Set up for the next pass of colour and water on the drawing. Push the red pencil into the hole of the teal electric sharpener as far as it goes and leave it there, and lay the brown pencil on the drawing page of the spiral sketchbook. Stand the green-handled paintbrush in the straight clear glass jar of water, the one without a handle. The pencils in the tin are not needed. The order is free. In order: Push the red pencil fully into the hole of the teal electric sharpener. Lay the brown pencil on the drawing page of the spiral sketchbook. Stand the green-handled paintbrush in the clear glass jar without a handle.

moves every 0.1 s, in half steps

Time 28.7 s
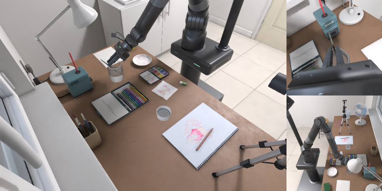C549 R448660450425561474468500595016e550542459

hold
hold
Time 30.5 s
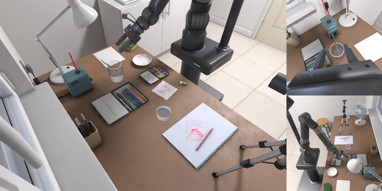C549 R463638456425560474468500595060e571526486

hold
hold
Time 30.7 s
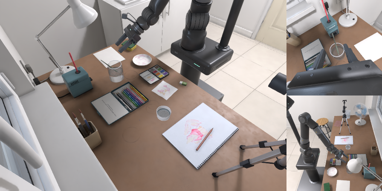C549 R463638456425560474468500595060e571526486

hold
hold
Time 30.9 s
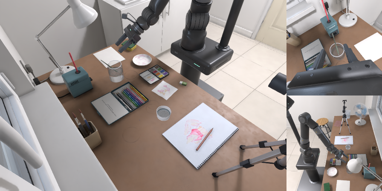C549 R463638456425560474468500595060e571526486

done
